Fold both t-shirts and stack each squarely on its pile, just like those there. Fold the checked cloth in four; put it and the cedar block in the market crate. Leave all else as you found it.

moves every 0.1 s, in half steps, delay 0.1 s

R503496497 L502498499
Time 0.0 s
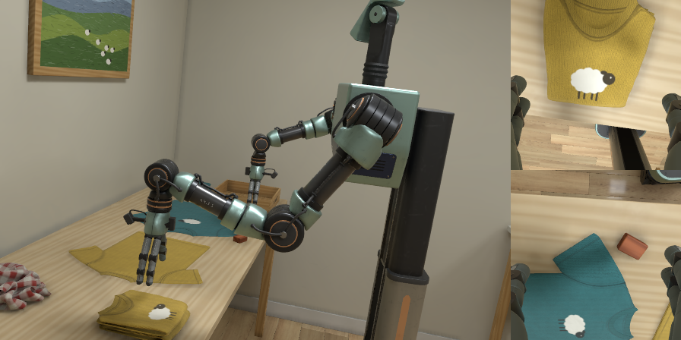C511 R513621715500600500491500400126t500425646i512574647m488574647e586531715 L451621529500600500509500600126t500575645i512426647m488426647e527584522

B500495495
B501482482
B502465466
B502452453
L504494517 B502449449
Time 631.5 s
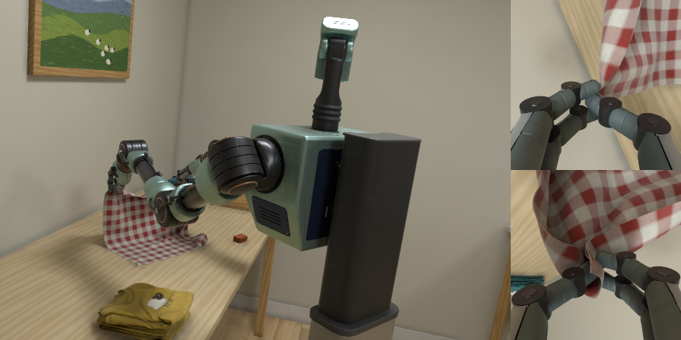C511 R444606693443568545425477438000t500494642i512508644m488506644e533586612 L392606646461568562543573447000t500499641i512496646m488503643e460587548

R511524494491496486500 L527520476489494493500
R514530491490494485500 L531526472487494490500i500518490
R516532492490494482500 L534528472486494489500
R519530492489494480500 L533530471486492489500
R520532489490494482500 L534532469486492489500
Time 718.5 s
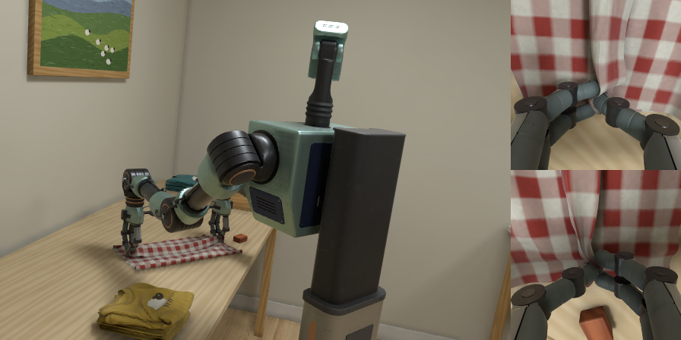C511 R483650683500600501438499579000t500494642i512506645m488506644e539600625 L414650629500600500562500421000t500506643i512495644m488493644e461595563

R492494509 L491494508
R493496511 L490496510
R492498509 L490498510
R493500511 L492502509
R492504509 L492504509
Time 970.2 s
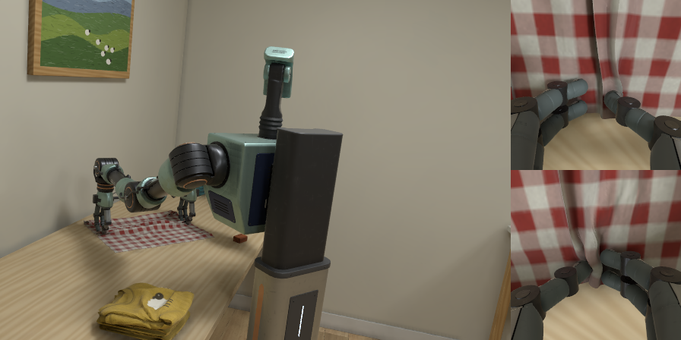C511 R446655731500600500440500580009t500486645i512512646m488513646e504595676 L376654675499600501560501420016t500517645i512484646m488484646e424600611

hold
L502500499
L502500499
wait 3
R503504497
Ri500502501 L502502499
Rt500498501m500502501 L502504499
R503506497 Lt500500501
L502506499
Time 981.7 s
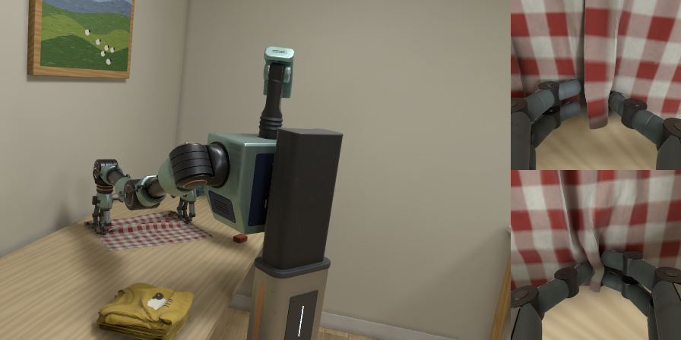C511 R446655731500600501440499580008t500488643i512513644m488513644e504595676 L375655676499600501560502420026t500521643i512478645m488478645e424599611

R505508496t500499501 L505508493499500498500t500506503i500497502m500497502
Rt500500501 Lt500503502i500499501m500499501
Rt500502500i500498500m500499500 Lt500501501i500500501
R505508496m500498500 L505510496t500496500i500504500m500503500
Rt500504499i500496500m500496500 L505510493t500492498i500508498m500507499
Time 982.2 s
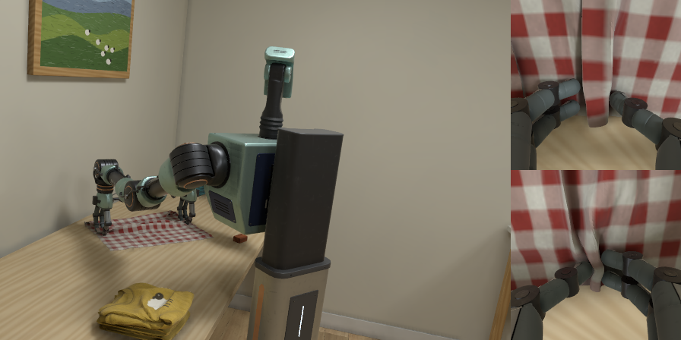C511 R446655731500600501440499580007t500488643i512513645m488513645e504595676 L376655675499600501559502419028t500522644i512477646m488477646e424599611

Ri500496499 L505508493t500487496i500512497m500511497
Rt500505498i500496499m500495499 Lt500485494i500513496m500513496
Rt500506498i500496499m500495499 L505506496t500489496
L505504496t500495499i500506499m500506499
Rt500506498i500497499m500494499 L506504495t500498501i500503501m500503501
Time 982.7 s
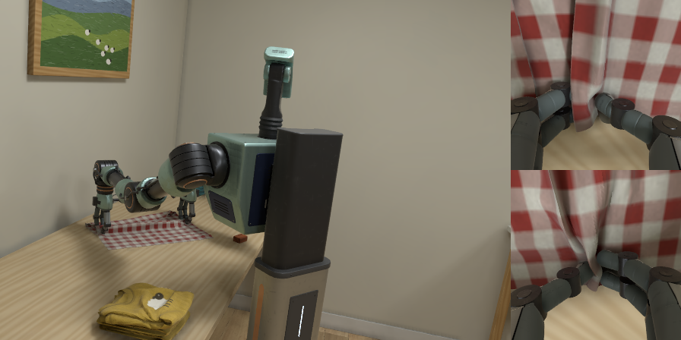C511 R446655731500600501440499580002t500490643i512509644m488511644e504595676 L376656675500600501559501419001t500507639i512490643m488489642e424600610

Rt500507497i500496498m500493498 L505506496500500500500
Rt500508497i500495498m500493498 L505508496t500497500i500504500m500504500
Rt500509496i500494498m500492498 L505510493t500496499m500505499
R503506497500500500500t500510496i500493498 Lt500495499i500505499m500506499
R503508497t500512495i500492497m500490497 L505510493t500493497i500507498m500508498
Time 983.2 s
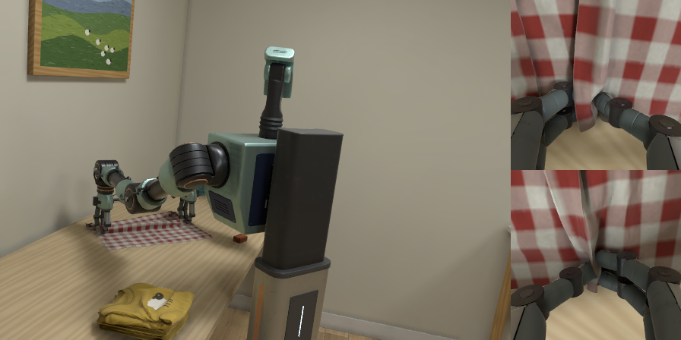C511 R446655731500600501440499580000t500492643i512508644m488509644e504595676 L376656675499600502559502420000t500507641i512491644m488490644e425601610

Rt500513493i500490496m500489496 Lt500492496i500508497m500509497
Rt500518490i500486494m500485494 L506508495t500487493i500512495m500512495
Rt500519490m500486494 Lt500486493i500513495m500513495
Rm500486494 L505508496t500484492i500514494m500514494
Rt500519489i500486493
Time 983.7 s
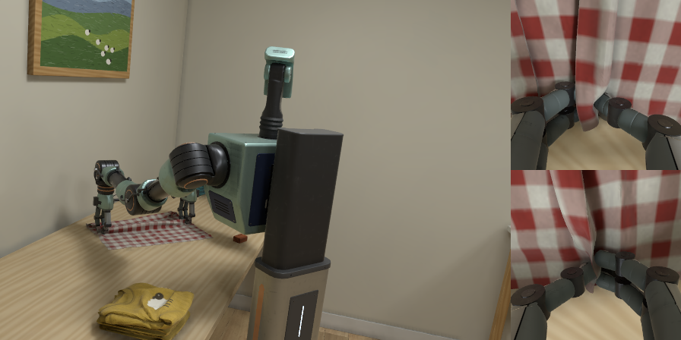C511 R446655731500600501440499580000t500494643i512507644m488506644e504595676 L377656674499600502559502420000t500505642i512492644m488491644e425602610

Ri500485493 L503510495t500484491i500515494m500514494
R503506497m500485493 Lm500515494
L503508495t500484491i500515493
R503508497 Lt500483491
hold
Li500515493m500515493
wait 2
R503502497 L503506497
R502496496 L502502499
R502488496 L498494501
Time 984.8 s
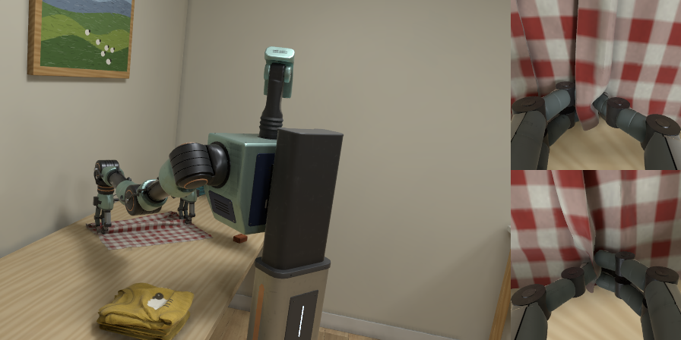C511 R446655731500600501440499580000t500494643i512507644m488506644e504595676 L377655674499600501559502419000t500505642i512492644m488492644e425602610

R502478496 L498486504
R503470497 L497480505i500515493
R503468497 L498478504t500483490m500516493
R505470496 L498478504
R503470495 L498478504i500515493
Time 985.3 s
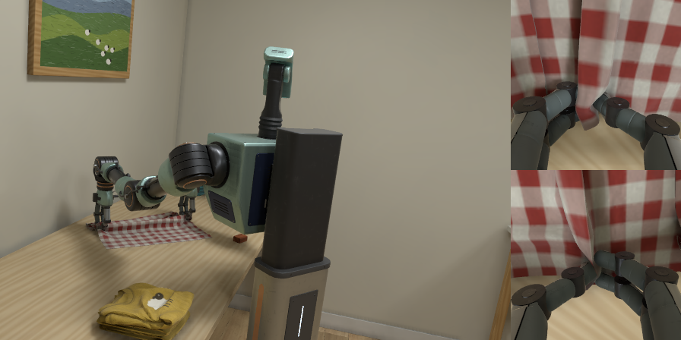C511 R446649731500600501440499580000t500494643i512506644m488506644e504596675 L376652676500600501559501419000t500505642i512493644m488492645e424598611

R502472496 L498480504
R502472499 L500482503
R502476499 L500484503
R503484497 L501488502
R503492497
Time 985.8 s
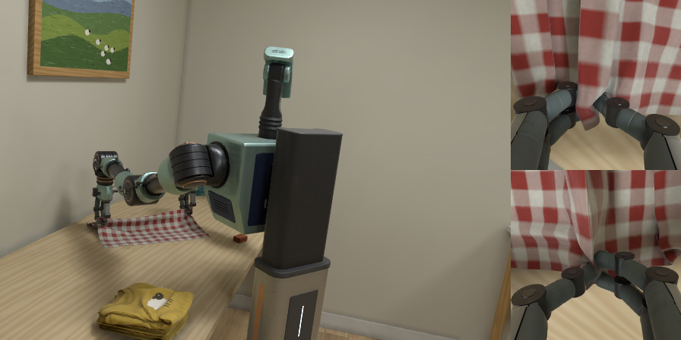C511 R446643731500600501440499580000t500494643i512506644m488506644e503595675 L375648677500600501559501419000t500505642i512493645m488492645e423596613

hold
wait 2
R503496497
R503490497e498486504 L503492497e498488501
R503480497e498474504 L502480496e498476501
R503466497e498460504 L502464496e497460503
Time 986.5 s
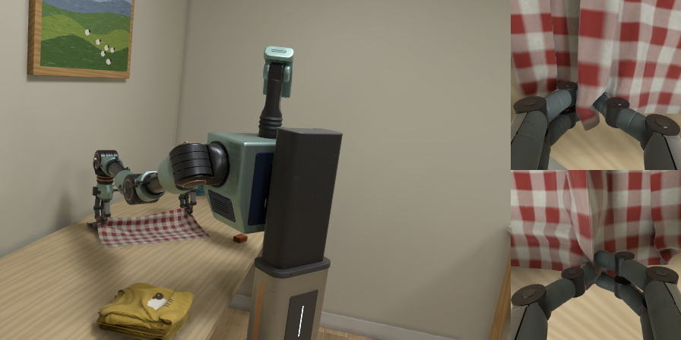C511 R446641731500600500440500580000t500494643i512506644m488506644e503594675 L375646678500600501559501419000t500505642i512493645m488492645e423594613

R503454497e498450504 L502452496e497450503
R503446497e498446504 L503444497e498448504
R503444497e498446504 L503444497e498448504
R503446497e498448504 L503448497e498448504
R502454496e498450504 L503454497e497450503
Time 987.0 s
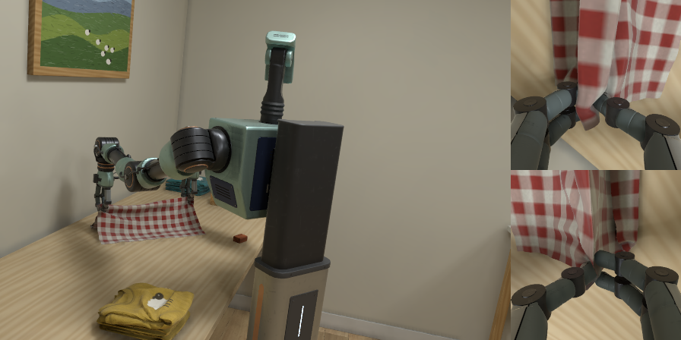C511 R446630731500600501440499580000t500494643i512506644m488506644e503584675 L375634678499600501559501420000t500505642i512493645m488492645e423584613

R502456499e498450504 L502456499e497448503
R503458497e498452504 L503456497e497452503
R503458497e500452503 L503458497e498452501
R503458497e500450503 L503458497e498452501
R503456497e498450504 L502456496e497450503
